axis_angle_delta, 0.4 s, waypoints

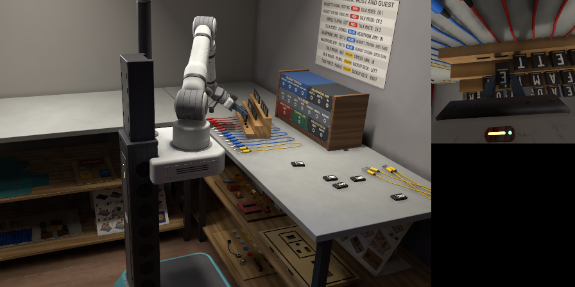R 487 405 88, 78 -24 -58, 29 96 1, 31. Base. Camera -491 -1542 796, 36 85 -38, 92 -38 3

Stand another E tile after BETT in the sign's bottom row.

position: 0.1 -0.1 -0.6; rotation: 0.00 0.95 0.31 0.1; gripper: 2.2
base: 0.0 0.0 0.0
